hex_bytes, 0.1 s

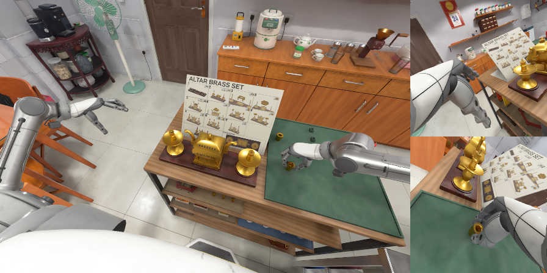R 363 608 339, 0 100 0, -79 0 61, 22, tips 15 30 134, 26 67 136, 6 68 135, -11 44 65. L -374 475 474, 44 89 12, -55 38 -75, 104, tips 9 10 133, 25 -112 135, 6 -113 135, -11 -113 131. Base. Camera 652, 0 78 63, 100 0 0

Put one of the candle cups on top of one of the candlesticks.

7FF80079D800800800EF78008008008008008008008008008008027F4800800800800800800000800800800800800800800800800800800800800800800
